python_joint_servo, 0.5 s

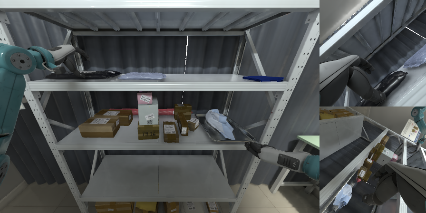R joints 14 23 36 125 67 -77 -105, 486 -398 112, 93 -25 -26, 26 97 0, 32, tips 15 14 125, 15 79 125, 7 43 74. L joints 80 37 -16 90 38 -62 11, 644 336 412, 82 -8 -56, -56 6 -83, 70, tips 15 -4 125, 21 -89 125, 4 -89 126. Torso joints 378. Base. Head 0 22. Camera 138 0 423, 93 0 -37, 0 -100 0
right.servo_j([0.249, 0.404, 0.623, 2.185, 1.169, -1.342, -1.835])
right.gripper.move(0.032)
right.move_thumb(0.015, 0.014, 0.125)
right.move_index(0.015, 0.079, 0.125)
right.move_middle(0.007, 0.043, 0.074)
left.servo_j([1.395, 0.643, -0.272, 1.564, 0.667, -1.087, 0.191])
left.gripper.move(0.070)
left.move_thumb(0.015, -0.004, 0.125)
left.move_index(0.021, -0.089, 0.125)
left.move_middle(0.004, -0.089, 0.126)
torso.move(0.378)
base.move(0.000, 0.000, 0.000)
head.move(0.002, 0.379)

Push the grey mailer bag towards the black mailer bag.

right.servo_j([0.249, 0.404, 0.622, 2.183, 1.169, -1.342, -1.836])
left.servo_j([1.484, 0.563, -0.339, 1.672, 0.562, -1.259, 0.329])
left.move_thumb(0.014, -0.005, 0.124)
left.move_index(0.021, -0.088, 0.126)
left.move_middle(0.004, -0.089, 0.125)
